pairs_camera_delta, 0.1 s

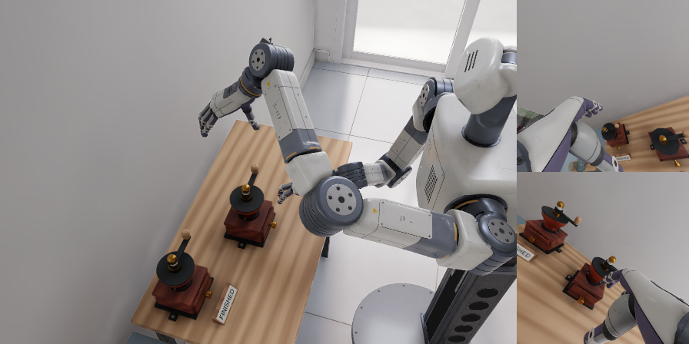R 118 98 1428, -16 58 80, -93 -36 8, 90, tips 15 -6 124, 24 99 126, 6 100 126, -10 40 66, -21 39 59. L -65 -111 1141, 6 65 76, 100 1 -9, 96, tips 15 12 123, 21 -106 124, 4 -106 125, -13 -107 122, -28 -104 102. Base. Camera 1333, -6 -65 -76

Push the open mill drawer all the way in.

done
